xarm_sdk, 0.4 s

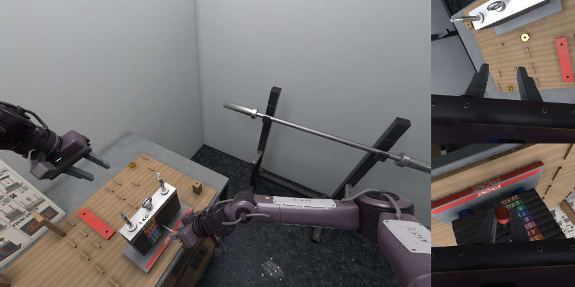R 380 106 115, 14 68 -72, -78 53 34, 20. L 470 293 356, 21 -32 -92, -43 82 -39, 42. Base. Camera 137 -4 761, 71 -5 -70, -7 -100 0
right.set_servo_cartesian([380.4, 105.8, 115.3, 154.5, 37.1, -140.3])
right.set_gripper_position(155)
left.set_servo_cartesian([469.6, 292.5, 355.7, -157.3, 2.1, -151.3])
left.set_gripper_position(323)
base.move(0.0, 0.0, 0.0)

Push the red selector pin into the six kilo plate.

right.set_servo_cartesian([386.6, 113.9, 114.8, 154.6, 37.1, -140.3])
right.set_gripper_position(0)
left.set_servo_cartesian([469.7, 292.7, 355.6, -157.3, 2.1, -151.3])
base.move(-0.1, 0.0, 0.0)
